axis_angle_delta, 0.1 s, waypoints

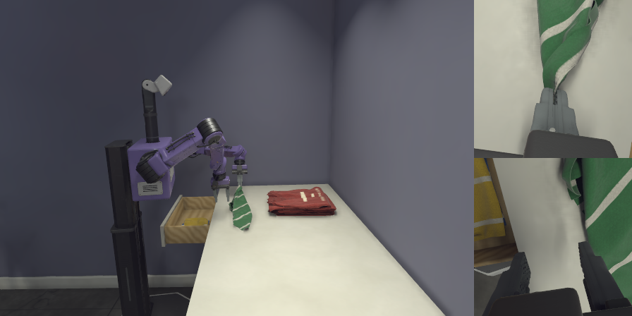R 379 40 895, 7 14 -99, 99 -15 5, 53. L 507 283 891, -6 -43 -90, -99 15 0, 2. Base. Camera 283 -1547 1456, 11 97 -21, 99 -12 -3

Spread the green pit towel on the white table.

right position: 0.1 3.7 -1.7; rotation: 0.33 -0.94 -0.11 2.6
left position: 0.0 0.0 0.0; rotation: 0.97 0.21 -0.15 0.3; gripper: 0.1
base: 0.0 0.0 -0.1
